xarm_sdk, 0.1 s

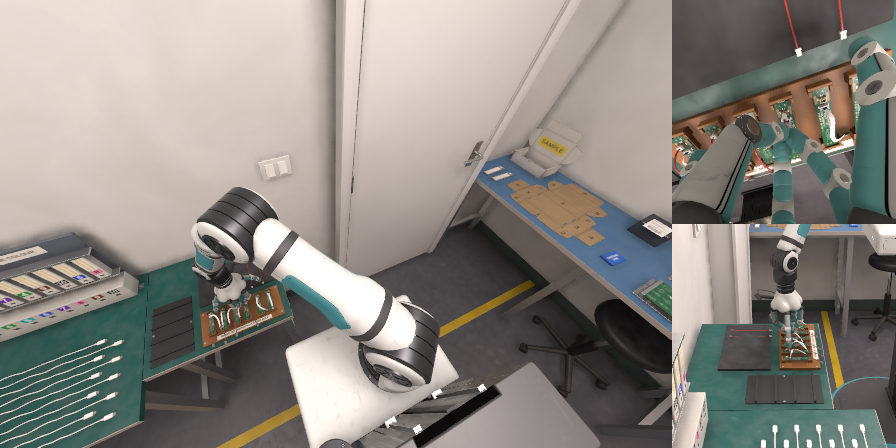R 469 347 858, -6 -7 -100, -95 -31 8, 0, tips 0 -5 144, 89 -29 145, 6 6 145, -6 6 144, -89 -29 145. Base. Camera 12 159 1731, 58 -26 -77, -40 -92 0
arm.set_servo_cartesian([469.4, 347.3, 857.6, 175.5, -2.7, -71.9])
arm.set_gripper_position(0)
arm.move_thumb(0.0, -5.4, 143.7)
arm.move_index(89.0, -29.0, 145.0)
arm.move_middle(5.5, 5.6, 144.7)
arm.move_ring(-6.1, 5.8, 144.3)
arm.move_little(-88.9, -28.7, 145.3)
base.move(0.0, 0.0, 0.0)

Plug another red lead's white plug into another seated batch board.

arm.set_servo_cartesian([468.8, 348.7, 856.5, 175.5, -2.9, -72.0])
arm.move_thumb(0.0, -1.6, 141.4)
arm.move_index(89.4, -29.2, 145.0)
arm.move_middle(2.1, 2.2, 141.9)
arm.move_ring(-2.5, 3.5, 142.1)
arm.move_little(-88.9, -28.6, 145.4)
